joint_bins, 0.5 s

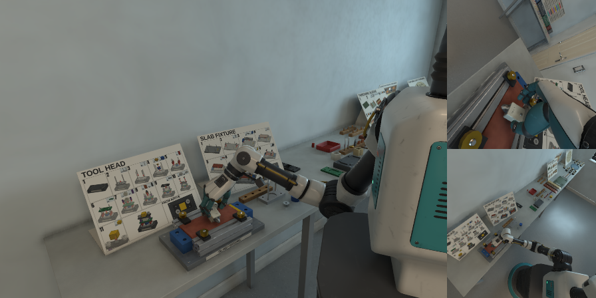R joints 16 23 101 45 -79 -60, 518 -295 116, 30 -17 -94, 49 87 0, 46, tips 15 16 125, 24 77 125, 7 78 126, -10 40 66, -21 39 59. Torso joints 461. Base. Camera 133 490 664, 37 -86 -35, -92 -38 -4

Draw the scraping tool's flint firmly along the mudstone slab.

164 129 78 155 90 138 123 128 128 128 128 128 128 128 128 128 128 128 128 128 128 128 128 128 128 128
